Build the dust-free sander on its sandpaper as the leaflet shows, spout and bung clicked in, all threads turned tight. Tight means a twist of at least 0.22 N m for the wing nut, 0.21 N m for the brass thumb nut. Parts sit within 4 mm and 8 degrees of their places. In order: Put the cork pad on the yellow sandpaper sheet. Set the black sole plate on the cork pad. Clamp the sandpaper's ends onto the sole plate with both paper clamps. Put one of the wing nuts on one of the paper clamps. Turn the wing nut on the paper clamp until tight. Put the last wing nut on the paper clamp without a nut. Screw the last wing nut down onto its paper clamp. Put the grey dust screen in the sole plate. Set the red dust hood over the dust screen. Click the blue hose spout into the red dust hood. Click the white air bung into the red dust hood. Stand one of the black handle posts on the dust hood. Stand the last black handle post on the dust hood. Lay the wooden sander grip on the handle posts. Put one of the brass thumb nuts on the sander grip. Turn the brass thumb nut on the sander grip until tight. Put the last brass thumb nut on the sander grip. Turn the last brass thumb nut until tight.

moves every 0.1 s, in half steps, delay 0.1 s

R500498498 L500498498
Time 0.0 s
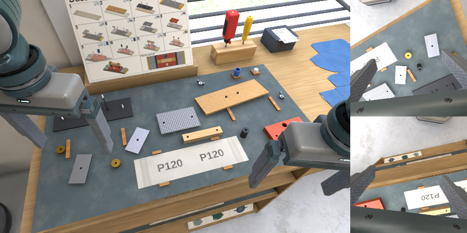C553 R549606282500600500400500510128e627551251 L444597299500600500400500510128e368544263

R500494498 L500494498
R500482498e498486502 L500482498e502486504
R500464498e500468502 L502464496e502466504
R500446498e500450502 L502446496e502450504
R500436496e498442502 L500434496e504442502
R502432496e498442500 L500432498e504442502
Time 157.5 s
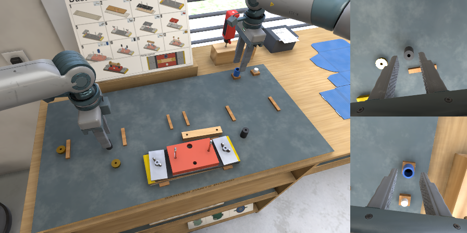C553 R559643418500600500477500597045e613566352 L441644332500600500477500597039e382558274

hold
hold
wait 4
R497498495
hold
hold
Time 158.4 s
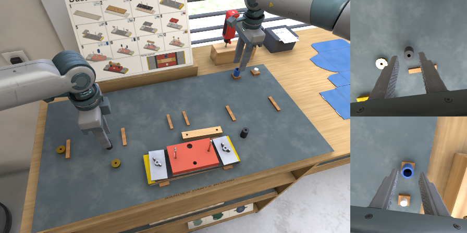C553 R558643418500600500477500597042e613566352 L441644332500600500477500597039e382558273

hold
hold
R501506498
R501516498
R501532496
R499540496
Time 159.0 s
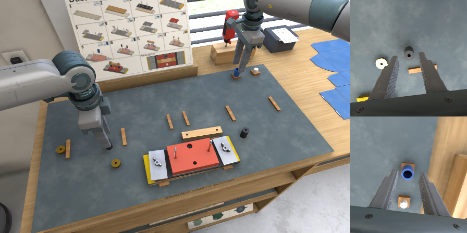C553 R558645417500600500477500597042e612567352 L441644332500600500477500597039e382558274

R499538496
R499528498
R501516498
hold
hold
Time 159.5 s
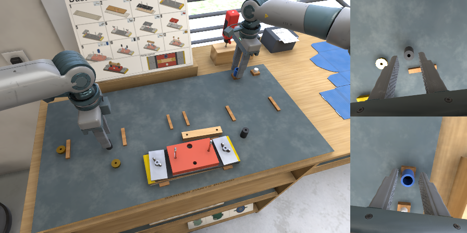C553 R558652417500600500477500597042e611570351 L441644332500600500477500597039e382558274

hold
R501498496500500500472
hold
hold
hold
hold
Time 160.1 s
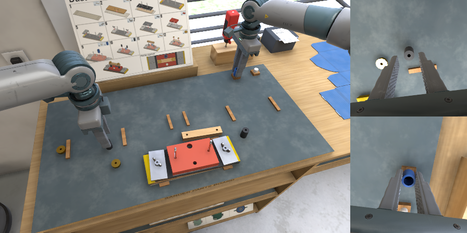C553 R558652417500600500477500597024e611571351 L441644332500600500477500597039e382558273

hold
R501484498
R501466498
R498436493
R490416483
R470424444
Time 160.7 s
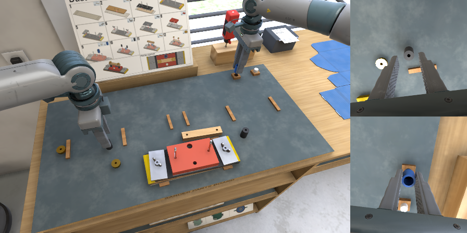C553 R558645417500600500477500597024e612568352 L441644332500600500477500597039e382558274

R449450401
R429478366
R422494354
R418502348498500501500
R416504346
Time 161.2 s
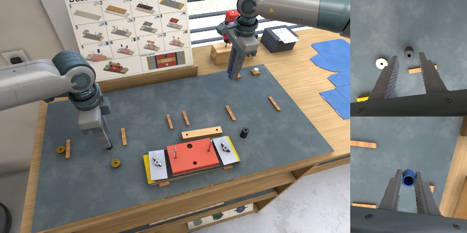C553 R545637395500600501477499597024e618564350 L441644332500600500477500597039e382558273

R416506346e471512507
R416506346
R416506346
R419504345
R418504346
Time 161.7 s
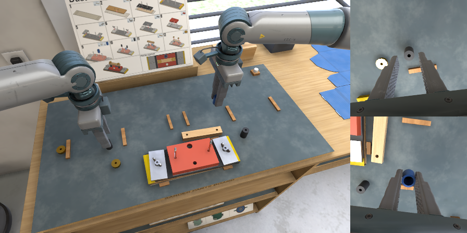C553 R527638363500600501477499597024e613567352 L441644332500600500477500597039e382558274

R420504349
R426504363
R438504381
R454502412
R470500442
